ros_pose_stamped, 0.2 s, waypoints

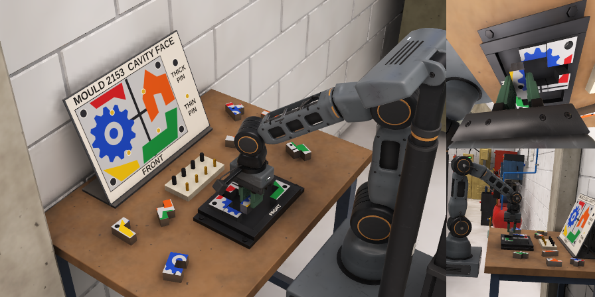R 344 104 71, 0 1 -100, 100 -4 0, 21. Base. Camera -335 1098 1165, 48 -63 -62, -80 -60 -2
pose: {position: {x: 0.3436, y: 0.1038, z: 0.0715}, orientation: {x: -0.719, y: -0.695, z: -0.003, w: 0.007}}
gripper: {position: 0.0213}
base: {forward: 0.0000, left: 0.0000, turn_left: 0.000}

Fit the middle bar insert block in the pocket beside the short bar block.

pose: {position: {x: 0.3405, y: 0.0980, z: 0.0727}, orientation: {x: -0.707, y: -0.707, z: 0.000, w: 0.007}}
gripper: {position: 0.0100}
base: {forward: 0.0002, left: 0.0000, turn_left: 0.000}
